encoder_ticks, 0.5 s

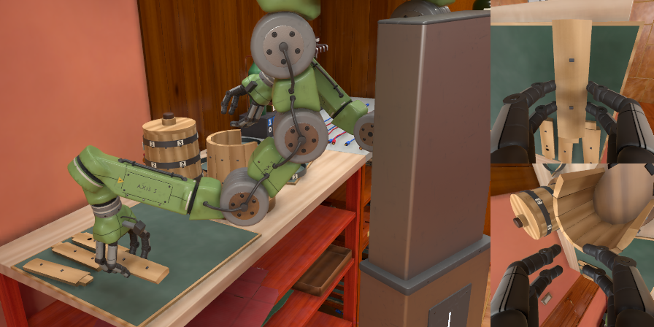R joints -18 -20 64 88 49 -109 -136, 540 17 299, 55 43 -71, -76 -8 -64, 31, tips 18 -23 147, 18 24 147, -18 24 146, -18 -24 146. L joints 53 -10 38 82 79 -154 -51, 335 453 80, 10 -20 -97, -36 91 -23, 39, tips 18 26 146, 18 -29 146, -18 -29 146, -18 27 146. Torso joints 826. Base. Camera -606 755 643, 78 -53 -34, -57 -82 -5
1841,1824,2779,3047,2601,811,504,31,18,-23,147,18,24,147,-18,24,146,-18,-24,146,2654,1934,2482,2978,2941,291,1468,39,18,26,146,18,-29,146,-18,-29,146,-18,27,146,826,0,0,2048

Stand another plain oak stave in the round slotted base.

1486,1696,2526,3290,2031,1204,284,31,18,-23,146,18,24,147,-18,24,146,-18,-24,146,2602,1864,2642,2834,3231,275,1532,24,18,2,137,18,7,132,-18,7,132,-18,-7,132,826,0,0,2048
